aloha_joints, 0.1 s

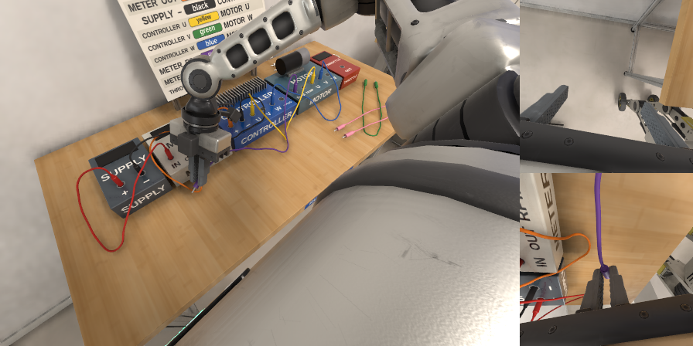R joints 104 46 -124 111 113 -50 120, 378 -129 91, -12 38 -92, -94 -33 -1, 11. L joints -24 66 52 127 84 -111 11, 294 429 216, 19 -3 -98, -15 -99 0, 110. Torso joints 474. Base. Head -43 54. Camera 94 -49 477, 43 -39 -81, -68 -74 0
[-0.427, 1.159, 0.902, 2.209, 1.463, -1.941, 0.189, 1.00, 1.810, 0.810, -2.169, 1.941, 1.964, -0.866, 2.100, 0.10, 0.474, 0.000, 0.000, 0.000, -0.745, 0.950]

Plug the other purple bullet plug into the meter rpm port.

[-0.427, 1.157, 0.901, 2.209, 1.462, -1.940, 0.188, 1.00, 1.877, 0.742, -2.182, 1.935, 1.906, -0.960, 2.115, 0.00, 0.475, 0.000, 0.000, 0.000, -0.745, 0.949]
